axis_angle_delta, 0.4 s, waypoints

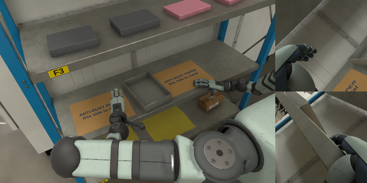R 543 -221 502, 42 50 -76, 48 58 65, 81, tips 13 -31 89, 18 110 89, 3 111 90, -11 111 88. L 538 242 665, 62 -25 -75, -71 23 -67, 81, tips 13 24 95, 18 -103 96, 3 -103 97, -11 -104 93. Camera -69 429 1336, 66 -29 -69, -46 -89 -6

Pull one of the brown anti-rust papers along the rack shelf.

right position: -0.8 -0.1 -0.2; rotation: -0.21 0.12 -0.97 3.1; thumb: 0.0 0.0 0.0; index: 0.0 -0.1 0.1; middle: 0.0 0.0 0.0; ring: 0.0 0.0 0.0
left position: 0.0 0.0 0.0; thumb: 0.0 0.0 0.0; index: 0.0 0.0 0.0; middle: 0.0 0.0 0.0
